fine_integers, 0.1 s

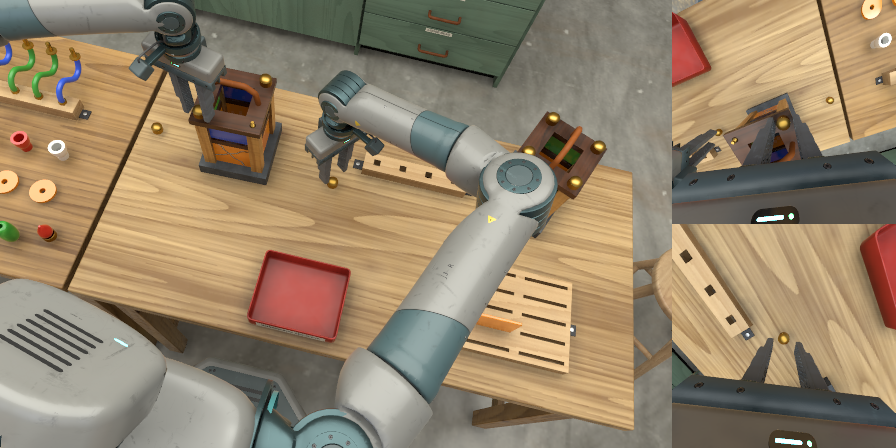R 636 -142 60, 0 0 -100, -78 62 0, 40. L 614 129 210, 0 0 -100, 22 98 0, 34. Base. Camera 74 -196 1053, 41 2 -91, 22 -97 8
63559,-14185,5960,13610,-28303,13,3984,61416,12873,20976,3493,31210,20,3379,0,0,0

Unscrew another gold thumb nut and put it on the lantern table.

63552,-14198,5958,13635,-28308,27,3984,61439,12904,20879,7272,30560,14,0,0,2,4
